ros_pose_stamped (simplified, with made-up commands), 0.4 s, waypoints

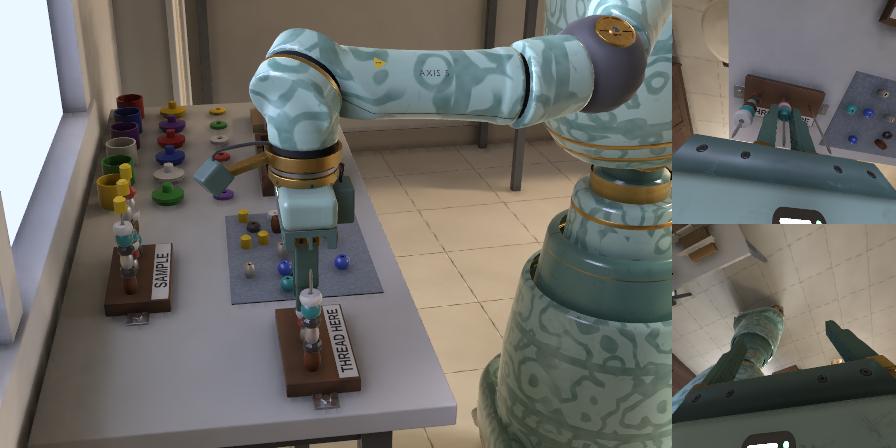R 334 -307 277, 0 0 -100, 0 -100 0, 110. L 515 571 74, 1 0 -100, 11 -99 0, 17. Camera 501 1329 520, -2 -90 -44, -100 2 -1
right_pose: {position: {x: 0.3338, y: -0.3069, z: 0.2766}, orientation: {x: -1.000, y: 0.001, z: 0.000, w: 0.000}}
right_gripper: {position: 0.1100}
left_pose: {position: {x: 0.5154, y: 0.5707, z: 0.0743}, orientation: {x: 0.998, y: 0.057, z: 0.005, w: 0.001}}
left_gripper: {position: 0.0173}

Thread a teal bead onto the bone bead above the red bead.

right_pose: {position: {x: 0.3339, y: -0.3068, z: 0.2765}, orientation: {x: -1.000, y: 0.001, z: 0.000, w: 0.000}}
left_pose: {position: {x: 0.5157, y: 0.5707, z: 0.0743}, orientation: {x: 0.998, y: 0.057, z: 0.004, w: 0.001}}
left_gripper: {position: 0.0323}
